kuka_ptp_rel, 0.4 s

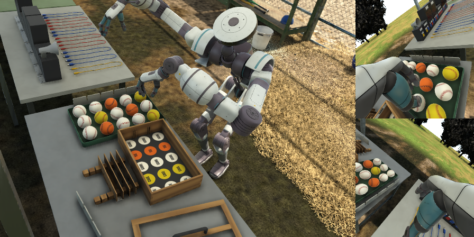R joints 96 103 -25 111 -84 84 -157, 532 -595 343, 0 1 -100, 99 -15 0, 119, tips 21 -14 152, 30 130 154, 6 130 155. L joints 126 24 -71 108 79 -73 26, 674 -155 192, 0 -4 -100, -53 85 -4, 26, tips 22 -33 153, 34 -79 155, 9 -78 155. Torso joints 259. Base. Camera 1653 761 1170, -62 -44 -65, -65 75 11

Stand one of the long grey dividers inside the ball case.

R: PTP_REL {A1 0.03, A2 -0.05, A3 0.09, A4 -0.09, A5 0.01, A6 0.10, A7 -0.05}
L: PTP_REL {A1 -1.51, A2 -10.13, A3 -0.53, A4 -12.53, A5 6.72, A6 4.00, A7 -19.30}
L: GRIP(12.5)
L: SET_thumb({thumb_x 0.1, thumb_y -1.1, thumb_z 0.1})
L: SET_index({index_x 0.1, index_y 3.2, index_z 0.1})
L: SET_middle({middle_x 0.0, middle_y -0.1, middle_z 0.1})
SET_torso({t1 -0.8})
